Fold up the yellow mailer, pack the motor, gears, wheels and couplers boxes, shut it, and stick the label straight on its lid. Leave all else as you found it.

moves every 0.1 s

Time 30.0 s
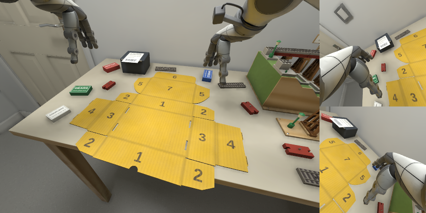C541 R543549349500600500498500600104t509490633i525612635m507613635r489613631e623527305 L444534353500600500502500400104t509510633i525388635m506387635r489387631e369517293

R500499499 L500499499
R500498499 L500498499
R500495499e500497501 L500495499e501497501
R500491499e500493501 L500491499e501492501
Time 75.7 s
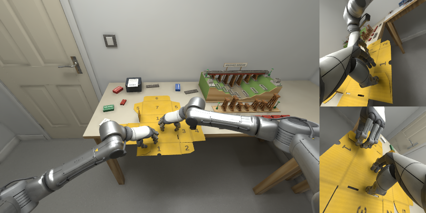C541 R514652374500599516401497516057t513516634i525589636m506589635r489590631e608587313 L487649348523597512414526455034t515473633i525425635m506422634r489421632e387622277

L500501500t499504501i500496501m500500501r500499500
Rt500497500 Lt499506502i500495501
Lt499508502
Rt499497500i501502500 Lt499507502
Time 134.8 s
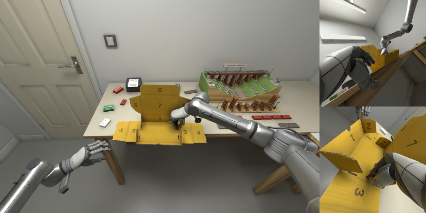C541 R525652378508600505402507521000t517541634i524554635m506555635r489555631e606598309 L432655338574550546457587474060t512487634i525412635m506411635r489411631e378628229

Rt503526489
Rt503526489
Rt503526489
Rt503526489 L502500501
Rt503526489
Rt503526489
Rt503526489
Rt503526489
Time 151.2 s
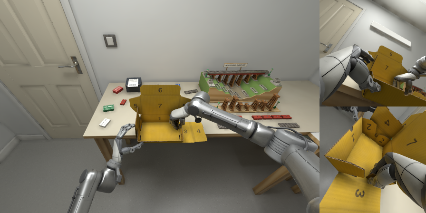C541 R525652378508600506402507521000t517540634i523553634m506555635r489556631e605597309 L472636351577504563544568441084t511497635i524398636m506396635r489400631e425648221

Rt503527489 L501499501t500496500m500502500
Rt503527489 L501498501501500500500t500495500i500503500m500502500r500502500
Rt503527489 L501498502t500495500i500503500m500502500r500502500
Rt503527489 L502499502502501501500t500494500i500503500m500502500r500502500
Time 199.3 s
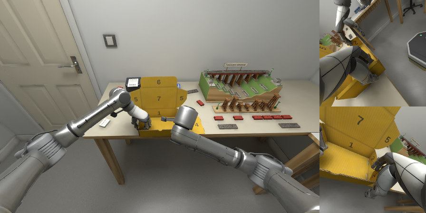C541 R526641367498600503525497597077t511504634i525598635m507597635r489598631e593619297 L474648371495600501402495517021t515468634i524431635m507431635r489430631e402602308

hold
hold
R500483499t500502500i500498500m500497500r500497500 L500499499500497499500i500502499
R499470500500499500500t501505500i500495500m500495500r500495500 L499499499500494497500
R496476501502493501500e505488510 L498499499500493496500
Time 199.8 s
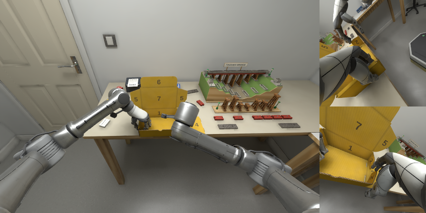C541 R526635367497600503525497597073t511506634i525596635m507595635r489595631e593617299 L474648371497600501401497512021t516468634i525431635m507431635r489430631e400603306

R492490502503486502500t501504500i500495500m500495500r500495500 L499499499500493496500i500502500
R492497503503483502500t501504500i500495500m500495500r500495500 L499499499500493497500
R492498504504482502500t501504500i500495500m500495500r500495500 L499499499500492497500
R492498504504482502500t501504500i500495500m500495500r500495500 L499499499500492497500
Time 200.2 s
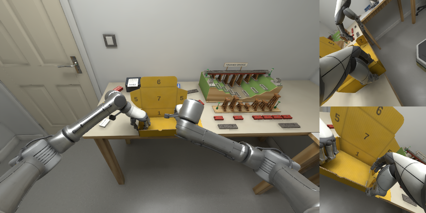C541 R523632369494600507505493600063t512511634i525590635m507589635r489590631e598614299 L473648371501600500400501503020t516467634i525431635m507431635r489430631e398606303

R492498504504482503500t501504500i500495500m500495500r500495500 L499499498500493497500t500498499i500501500m500501500r500502500
R492498504504482503500t501504500i500495500m500495500r500495500 L499499498500496498500t501491498i500504499m500502500r500506500
R493498504504483503500t501504500i500495500m500495500r500495500 L499499499500499499500t502476492i499513496m500507498
R492498504504483503500t501504500i500495500m500495500r500495500 L499500499500500499500t504463483i497520492m499511495r500506498
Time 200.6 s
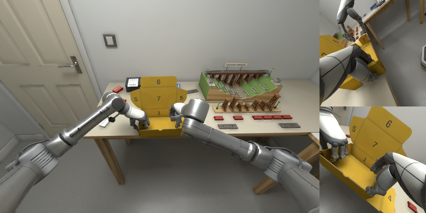C541 R518631372488599511475487596051t513516634i525583636m507583635r489583631e604611298 L473648371505600500400505495013t516462633i525433635m507432635r489433632e397608301

R492498504504482503500t501504500i500495500m500495500r500495500e512489501 Lt504465482i497521491m499511494r500508497
R492498504504482503500t501504500i500495500m500495500r500495500e512487502 Lt502472485i497521491m499511495r500508497
R493499505504483502500t501504500i500495500m500495500r500495500 L499499499t502473486m500510496r500506498
R493499505504482502500t501504500i500495500m500495500r500495500 L499500498500500499500t501473487
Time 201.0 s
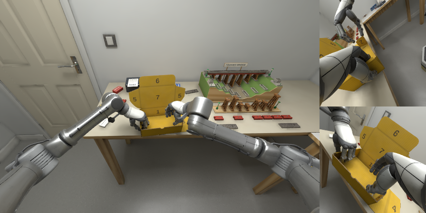C541 R515631374483598512454481587042t514520634i525578636m507577635r489578631e609606299 L473648371506600500400506495003t518455631i524435634m506436633r488438630e397608300

R492498505504482503500t501504500i500495500m500495500r500495500 Lt501473486
R493498505504483503500t501504500i500495500m500495500r500495500 L499499499t501473486
R493498505504483503500t501504500i500495500m500495500r500495500 L499499499t501472486
R493498506504482503500t501504500i500495500m500495500r500495500 L499499499t501473486
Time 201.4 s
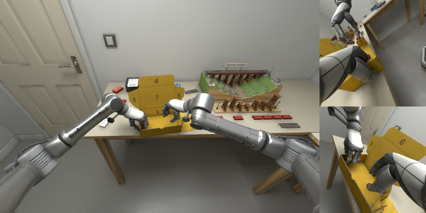C541 R511630376476596513431474568029t514525634i525571636m507570635r489571631e612599302 L472649371507600500400507495003t518456631i524436634m506437633r488438630e396608300

R492498506504482502500t501504500i500494500m500495500r500495500 Lt500473486
R492498506503482502500t501504500i500494500m500495500r500495500 Lt500473486
R493498506503483502500t501504501i500494500m500495500r500495500 Lt500473486
R493497507504483503500t501504501i500494500m500495500r500495500 Lt500473486
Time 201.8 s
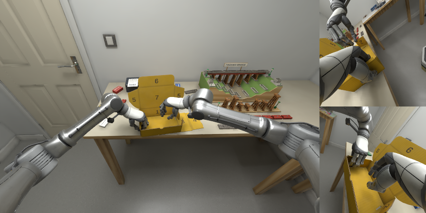C541 R507630379470595510417469545018t515530634i525564636m507564635r489565631e612588308 L472649371507600500400507495003t518456631i524436634m506437633r488438630e396608300

R494498507504483502500t501504500i500494500m500495500r500495500 Lt499473486
R493498507503483502500t501506500i500494500m500495500r500495500 Lt499473486
R489497506503483502500t501506500i500494500m500495500r500494500 Lt499473486r500505498
R475497506502489502500t501505500m500495500r500495500 Lt499473486
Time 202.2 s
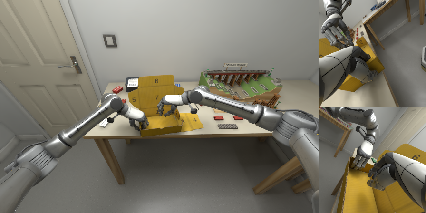C541 R504629383465593508410464524008t516535634i525558636m507559636r489559632e606582315 L472649371507600500400507495003t518456631i524436634m506437633r488438630e396608300

R461499508501495501500t501506500e463503519 Lt498473486
R453501509t501506500e458500521 Lt498473487
R451502509t501505500 Lt498474487
R452506507t501505500 Lt498474487
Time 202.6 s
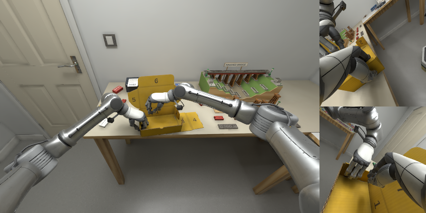C541 R485630387463593506409463516000t517542635i525555636m507555636r489555632e590583323 L472649371507600500400507495003t518456632i524436634m506437633r488438630e396608300

R457510504t501510496i499494497m499497498 Lt497474487
R474507501t502521491i497488495m499494497 Lt497474487
R492502499t502522490i497487494 Lt497474487
Rt502518493i497489495 Lt497474487
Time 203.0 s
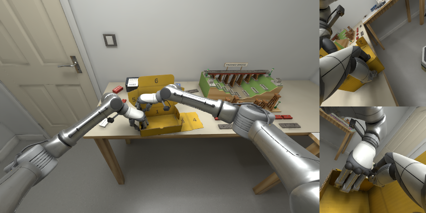C541 R472633389463593506409463516000t518547633i525555636m506553634r489555632e579585325 L473649371507600500400507495003t518456632i524436634m506437633r488438630e397608300

Rt500508497i498493497m500499499 Lt496474487
Rt500499500i499499499m500501500 Lt496474487
Lt496474487
R500499499500497500500 Lt496474487
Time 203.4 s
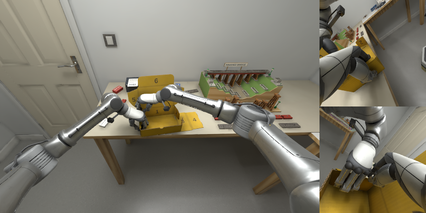C541 R472633389463593506409463517000t518545634i526556635m506554634r489555632e579585325 L472648371507600500400507495003t518456632i524436634m506437633r488439630e396608300

R500499500499492500500 Lt495474487
R500499500498489500500 Lt495474487
R500498499498488500500 Lt495474487
R500500499499489500500 Lt495474487
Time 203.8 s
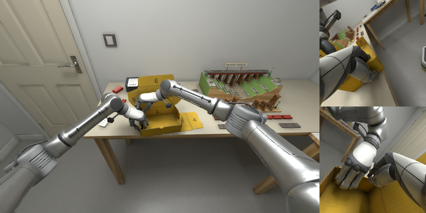C541 R472633389463593499407463504000t518545634i526556635m506554634r489555632e572585326 L472648371507600500400507495003t518456632i524436634m506437633r488439630e396608300

R500502499499492500500 Lt494474487
R500504498499496500500 Lt494475487
R501507498 Lt494475487
R501508499 Lt494475487
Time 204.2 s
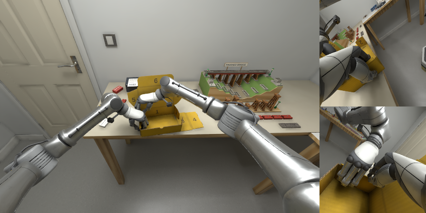C541 R472635389462593495407462497000t518545634i526556635m506553634r489555632e567586327 L472649371507600500400507495003t518456632i524436634m506437633r488439630e396608300

R502510499i499495499m500499501r500496500 Lt494472487i498522491m500510496
R501510498i499494499 Lt494472486
R501510499500500499500 Lt494472486
R501510499t500502499 Lt494471486
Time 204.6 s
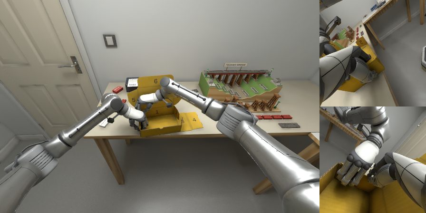C541 R472636390462592495408462497000t518544634i526556636m506551634r489552632e566587327 L472649371507600500400507494003t518457632i526437635m507438634r488439630e396608300

Lt494471486
Ri498494498 Lt494471486
Ri498494498 Lt494471486
Lt494471486
Lt494471485
Lt494471485r501504499
R503506498e499499500 Lt494471485
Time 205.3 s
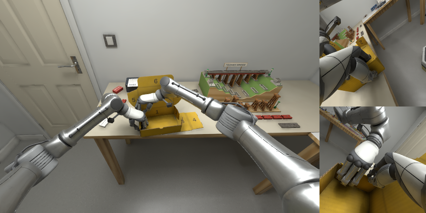C541 R472635390462592495408462497000t517544633i526555636m506551634r489551632e566587327 L472649371507600500400507494003t518457632i526437635m507438634r489439630e396608300

R507499497502501499500e510497500 Lt494471486
R510492497503502499500i498497499m501502501r500504500 Lt496485494i498511496m499505498r500502499
R510486496503503500500i499495498m501500500r500500499 Lt500501500i499500500m500501500r499500500
R508485496502502500500i499498499m500501500r500503500 L502498498i500499500m500499500r499499500
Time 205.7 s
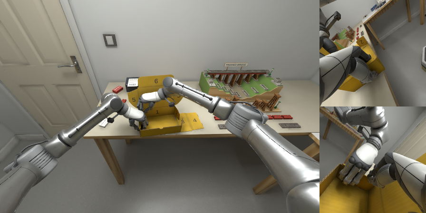C541 R476632388463593499407463499000t517543634i525553635m507552635r489553631e573585326 L472649371507600500400507494006t517459632i525437635m507438634r489439630e396608299

Rm500501500r500502500 L503498498i500499500
Ri499500500 Lt500500499i501499500m500499500r500499500
L502499500i500499500m500499500r500498500
Lt499504500i500495500m500495500r500495500
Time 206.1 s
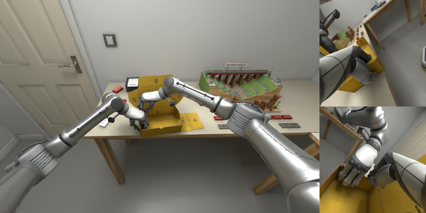C541 R476631388463593499407463498000t517543634i524553635m507553635r489555631e575584326 L473648371507600500400507495010t517461632i526434635m507436634r488437630e397608300

Ri500500499 L503499499t498509501i500491500m500490500r500491500
Lt498511501i499491499m499489500r500491501
L502499499t498511502i499493500m499491501
Lt499504501m499498501
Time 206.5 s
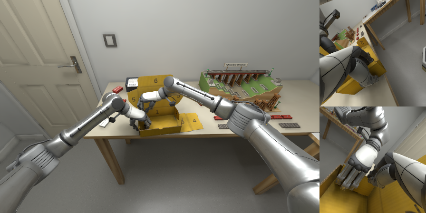C541 R476631388463593499407463498000t517543634i524553635m507553635r489555631e575584326 L474648371507600500400507495034t515473634i525423635m506424635r488428631e397608300

R501499499t501503499 L501500499t500500501m500502501
Ri500501500 Li499500500m500504500
Lt500498500i500502500
Ri501501500 Li500501500m500501500
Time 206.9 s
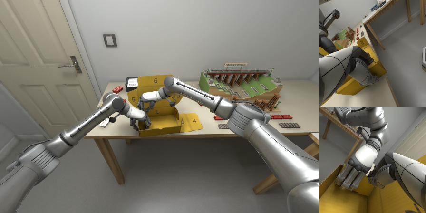C541 R476631388463593499407463498000t517542634i524552635m507553635r489555631e575584326 L474648371507600500400507495031t515472634i525424635m506426636r488427631e397608300

L500499499i500504500
R499499499t501503499 L500499499500499500500t500497500i500501500m500501500r500501500
R497500499i500502500 L500499499500497500500t501489498i500505499m500504499r500503500
R495501500499500500500i500502500 L499499499500496500500t502479494i499509498m500507498
R495501500 L499499500501496501500t502474491i499513496m500508497
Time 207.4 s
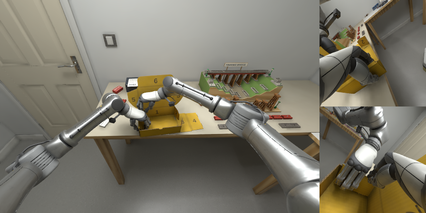C541 R475631389463593498407463499000t517542634i525552635m507553635r489555631e573584327 L474648371507600500401507491024t516467634i525427635m506427635r488429632e397609300

R495500499499500500500 L500499500501496501500t501479493m500508497
R496501499499500500500t500502499 L500499499500496500500t500483494i499512497m500509497r500504499
R496501500499500500500 L500499499500496500500t500481493i499514496m500510497
R496501499499500500500 L500499499500496501500t500481493r500506498
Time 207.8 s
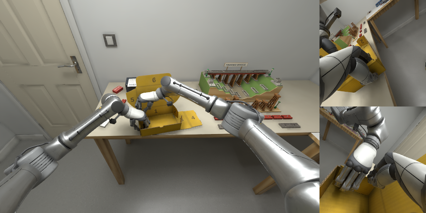C541 R473632389463593497407463499000t517542634i525552635m507553635r489555631e570585327 L473648371506600501401506486018t516463633i525429634m507429635r488431631e396609298

R497502499 L500500499500495501500t501478492
R499503499 L500500499500495500500t501478492i498513496m499509497
R501504499 L500499500500497500500t500479493
R501504498 Lt500481493i498511497m499508497
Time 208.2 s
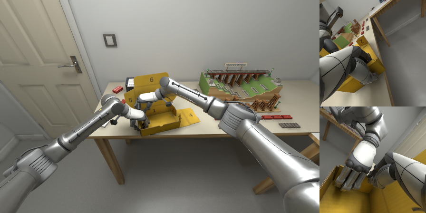C541 R472634389463593496407463500000t517542633i525552635m507553635r489555631e568585327 L473649372505600501402505479017t516463633i524430634m506431635r488433631e396610297

R501504498 Lt499484494i499510497m500507497r501502500
R501504498 Lt499486496i499509498m500506498
R500503498 Lt500476490i499515495m500509496r501503499
L500499498t502467485i498520493m500512495r500506498
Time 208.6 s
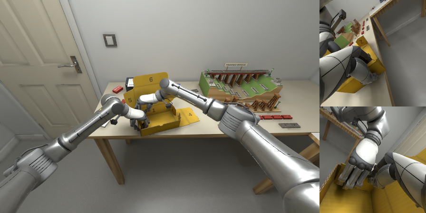C541 R472636389463593496407463500000t517542633i525552635m507553635r489555631e568587327 L473649372505600501402505479017t516464633i524430635m506431635r489433631e396610297

R501499499 Lt502466484
L500499499500500501500t502467484i498521492m499513495
Lt501467485i498521492
Ri501503500 L500499499t501468485
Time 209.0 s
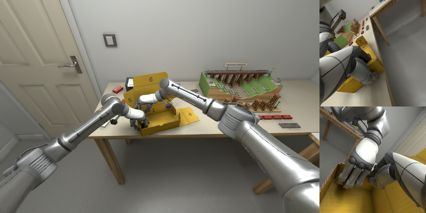C541 R472636389463593496407463500000t517542633i525552635m507553635r489555631e568587327 L473649372504600501402505479014t517461633i524431634m506432635r489434630e396610298

Lt501467484
Lt501467484
L500500499t501467484
L500500499500499501500t500467484
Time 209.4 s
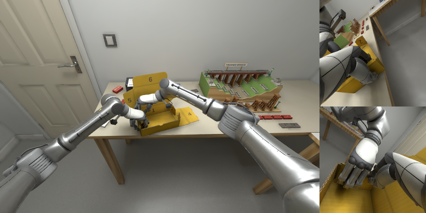C541 R472636389463593496407463500000t517542633i525552635m507553635r489555631e568587327 L473649372504600501402504479014t517461633i524431634m506432635r489434630e396610297

Lt500467484
Lt500468484
R500500498 L500499499t500468484
R500501498 Lt500468484
